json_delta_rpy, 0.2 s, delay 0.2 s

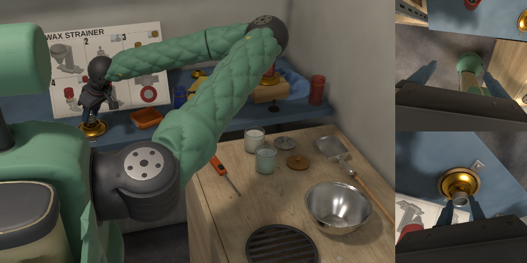R 677 -35 57, 25 36 -90, -82 58 0, 37. L 459 280 301, 0 0 -100, 0 -100 0, 110. Base. Camera -597 -292 829, 82 -7 -56, -10 -99 -4

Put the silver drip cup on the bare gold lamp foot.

{"right": {"position": {"x": 0.2, "y": 0.3, "z": -5.3}, "grip": 0.24}, "left": {"position": {"x": -0.4, "y": 0.1, "z": 0.1}}}
